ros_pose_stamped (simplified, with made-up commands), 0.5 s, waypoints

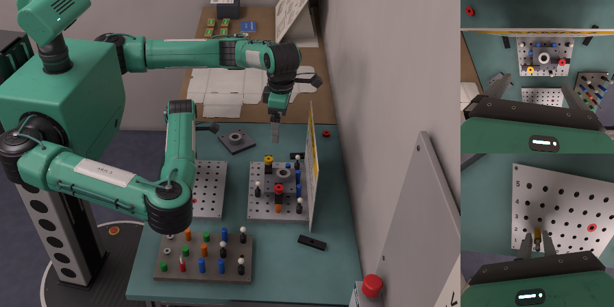R 376 48 906, 0 0 -100, 49 -87 0, 22. L 651 69 1098, 0 0 -100, 0 -100 0, 110. Camera 790 -939 1886, -20 72 -66, 97 24 -3
right_pose: {position: {x: 0.3761, y: 0.0482, z: 0.9063}, orientation: {x: 0.967, y: 0.253, z: -0.002, w: 0.000}}
right_gripper: {position: 0.0223}
left_pose: {position: {x: 0.6514, y: 0.0687, z: 1.0977}, orientation: {x: -1.000, y: -0.001, z: 0.001, w: 0.000}}
left_gripper: {position: 0.1100}

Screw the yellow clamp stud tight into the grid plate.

right_pose: {position: {x: 0.3759, y: 0.0481, z: 0.9069}, orientation: {x: 0.799, y: 0.602, z: -0.002, w: 0.000}}
left_pose: {position: {x: 0.6513, y: 0.0689, z: 1.0977}, orientation: {x: -1.000, y: 0.000, z: 0.001, w: 0.000}}
